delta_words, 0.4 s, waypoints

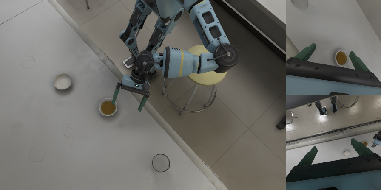R -104 608 733, 0 100 0, 66 0 -75, 110. L -14 925 289, -33 66 -67, -94 -31 14, 110. Camera 1919, 5 94 34, 100 -6 0

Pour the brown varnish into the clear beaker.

R right 0 L left 63 down 2 away 30 tipnear 15 cw 21 tipright 9
